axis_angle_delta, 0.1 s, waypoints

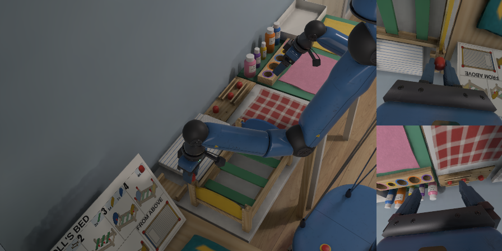R 510 -73 161, 49 9 -87, -17 99 0, 94. L 420 561 160, 17 4 -99, -18 98 1, 25. Base. Camera -254 1136 1312, 52 -46 -72, -72 -68 -9

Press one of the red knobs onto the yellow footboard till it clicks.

right position: 0.0 -0.1 0.0; rotation: -0.88 0.48 -0.01 0.2
left position: 0.0 -0.1 0.0; rotation: -0.78 -0.62 -0.10 0.7; gripper: 0.0
base: -0.1 -0.1 0.0
